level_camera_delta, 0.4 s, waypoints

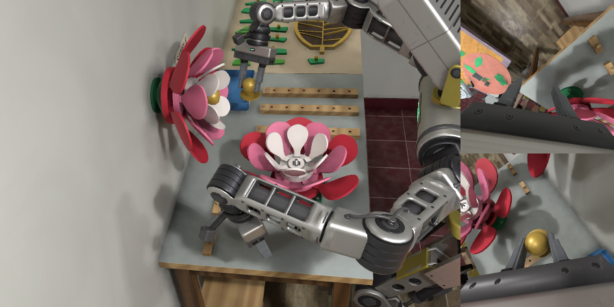R -29 863 1185, -25 87 -43, -86 0 50, 41. L -25 873 639, 23 97 8, -36 0 93, 60. Base. Camera 1086, -7 69 72, 100 10 0

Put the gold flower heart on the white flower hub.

R532468389494443502495 L500500499501500499500 B500500500
